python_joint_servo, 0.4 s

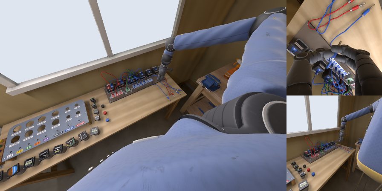R joints 98 64 -121 111 -61 -10 -9, 670 -457 157, 12 1 -99, -80 59 -9, 0, tips 0 -12 159, 15 0 158, -15 14 161. Torso joints 917. Base. Head -24 57. Camera 121 -38 869, 50 -22 -84, -40 -92 0
arm.servo_j([1.702, 1.124, -2.105, 1.945, -1.063, -0.180, -0.164])
arm.gripper.move(0.000)
arm.move_thumb(0.000, -0.012, 0.159)
arm.move_index(0.015, 0.000, 0.158)
arm.move_middle(-0.015, 0.014, 0.161)
torso.move(0.917)
base.move(0.000, 0.000, 0.000)
head.move(-0.411, 0.988)

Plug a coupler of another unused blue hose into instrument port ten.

arm.servo_j([1.684, 1.170, -2.042, 1.838, -0.790, -0.119, -0.364])
arm.move_thumb(0.000, -0.003, 0.153)
arm.move_index(0.015, -0.003, 0.156)
arm.move_middle(-0.015, 0.004, 0.156)
torso.move(0.920)
head.move(-0.409, 0.987)
